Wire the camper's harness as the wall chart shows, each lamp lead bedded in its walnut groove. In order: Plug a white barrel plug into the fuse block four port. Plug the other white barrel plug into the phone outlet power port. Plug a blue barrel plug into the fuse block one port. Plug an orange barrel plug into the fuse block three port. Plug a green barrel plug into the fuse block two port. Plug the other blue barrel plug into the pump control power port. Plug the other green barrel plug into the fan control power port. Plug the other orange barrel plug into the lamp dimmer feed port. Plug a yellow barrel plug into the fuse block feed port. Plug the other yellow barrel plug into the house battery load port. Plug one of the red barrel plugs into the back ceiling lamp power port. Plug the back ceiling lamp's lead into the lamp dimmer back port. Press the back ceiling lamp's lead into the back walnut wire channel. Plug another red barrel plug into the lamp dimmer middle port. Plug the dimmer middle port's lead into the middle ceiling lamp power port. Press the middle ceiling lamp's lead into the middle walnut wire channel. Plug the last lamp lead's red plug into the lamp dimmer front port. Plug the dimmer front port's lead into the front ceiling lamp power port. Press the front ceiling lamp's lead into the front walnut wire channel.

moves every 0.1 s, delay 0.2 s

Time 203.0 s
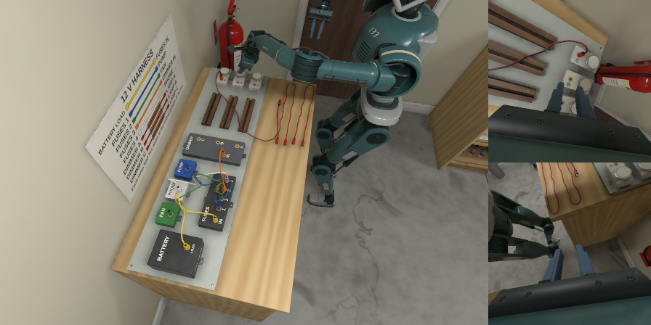C558 R591721575481579442405499530026e672658625 L500720509470591528503472596023e552650432

L525509484507480481500
L525508485507480481500
L525508485507480481500
L524508485507480482500
L525509485507480482500e507505475
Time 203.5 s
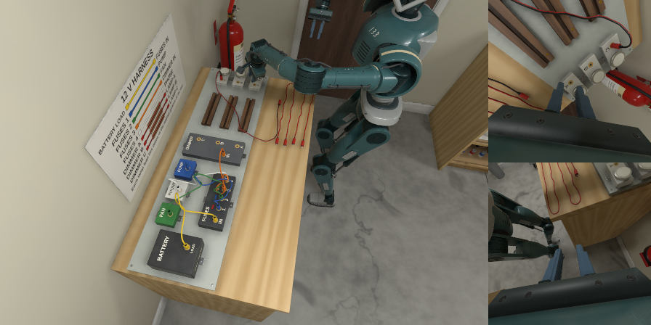C558 R591721575481579442405499530026e672658625 L514724501492594533455467583023e554651421

L526511484507480482500
L528515482508480481500
L530520481508480481500
L533526479507480482500
L535531477506481483500
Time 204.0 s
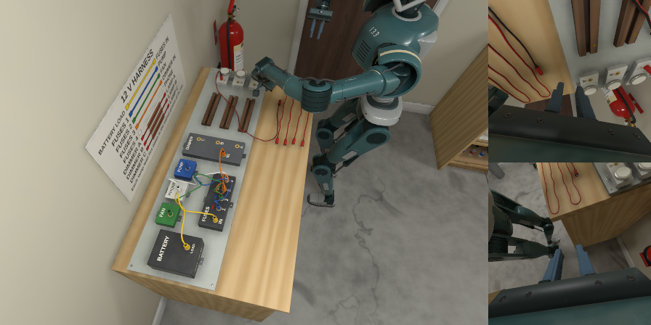C558 R591721575481579442405499530026e672658625 L529731492508588547418479554023e558656406

L531529479506484485500
L522522485505488489500e513511481
L512513491502493494500e507505491
L505504497e503501496
L501500500500500499500
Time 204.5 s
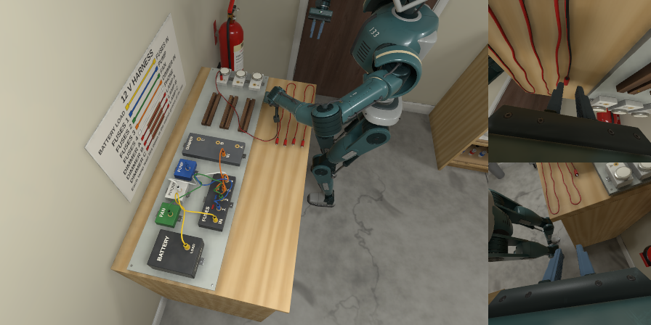C558 R591721575481579442405499530026e672658625 L545745482515579559403499525023e567666391

L500501500
hold
hold
hold
L502501508506500499519
L505503517513500497500
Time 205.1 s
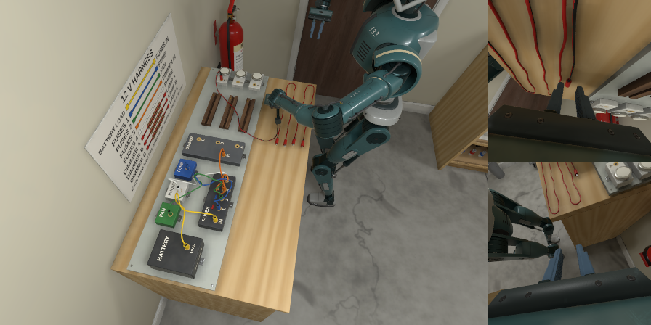C558 R591721575481579442405499530026e672658625 L545745482515579560403500525023e567666390

L507508523518500495500
L507511526519500495500
L506514518513500497500
L502515508
L501512503502500500500
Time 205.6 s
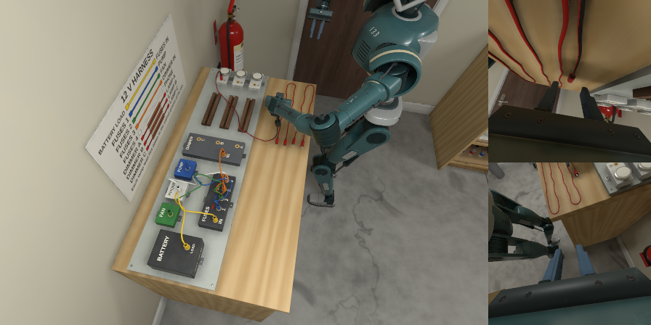C558 R591721575481579442405499530026e672658625 L548748491520561576403501525042e569679391

L500509501
L500505500
hold
hold
hold
